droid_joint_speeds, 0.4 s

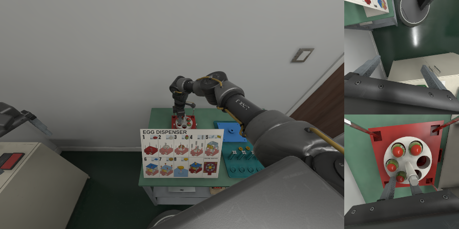R joints 81 16 -119 43 -61 16 48, 649 -297 108, 0 0 -100, -97 25 0, 34. L joints 139 39 -122 124 -71 31 -145, 430 280 461, 0 0 -100, -71 71 0, 110. Torso joints 918. Base. Camera 124 -30 774, 63 -26 -73, -38 -93 0

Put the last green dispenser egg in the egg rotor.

[0.27, 0.17, 0.14, 0.39, -0.24, -0.09, 0.10, 0.69, 0.00, 0.00, 0.00, 0.00, 0.00, 0.00, 0.00, 0.00, 0.000, 0.000, 0.000, 0.000]
